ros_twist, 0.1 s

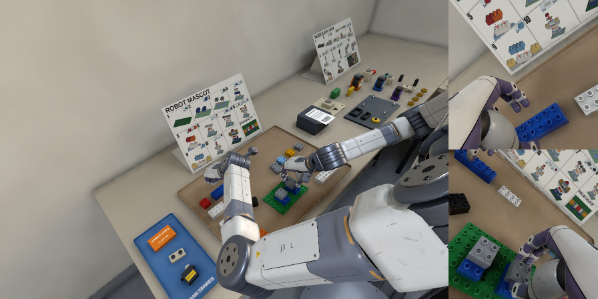R 423 -57 50, 1 1 -100, 100 2 1, 26, tips 15 26 124, 23 66 125, 5 67 125, -10 43 56, -22 42 51. L 605 136 54, 1 0 -100, -100 -3 -1, 48, tips 14 -15 124, 24 -78 126, 6 -78 125, -10 -41 66, -22 -39 59. Base. Camera 114 481 784, 58 -45 -68, -66 -74 -8

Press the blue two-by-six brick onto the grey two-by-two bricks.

right_twist: {linear: {x: -0.001, y: 0.000, z: 0.022}, angular: {x: 0.00, y: 0.00, z: 0.00}}
right_gripper: {position: 0.012}
right_thumb: {thumb_x: -0.010, thumb_y: -0.120, thumb_z: 0.035}
right_index: {index_x: 0.005, index_y: 0.066, index_z: 0.015}
right_middle: {middle_x: 0.000, middle_y: 0.051, middle_z: 0.015}
right_ring: {ring_x: 0.000, ring_y: 0.000, ring_z: 0.000}
right_little: {little_x: 0.000, little_y: 0.000, little_z: 0.000}
left_twist: {linear: {x: 0.001, y: -0.005, z: -0.079}, angular: {x: 0.00, y: 0.00, z: 0.00}}
left_gripper: {position: 0.026}
left_thumb: {thumb_x: 0.000, thumb_y: -0.030, thumb_z: 0.000}
left_index: {index_x: 0.000, index_y: 0.040, index_z: 0.000}
left_middle: {middle_x: 0.000, middle_y: 0.034, middle_z: 0.000}
left_ring: {ring_x: 0.000, ring_y: 0.000, ring_z: 0.000}
left_little: {little_x: 0.000, little_y: 0.000, little_z: 0.000}
cmd_vel: {linear: {x: 0.000, y: 0.000}, angular: {z: 0.00}}
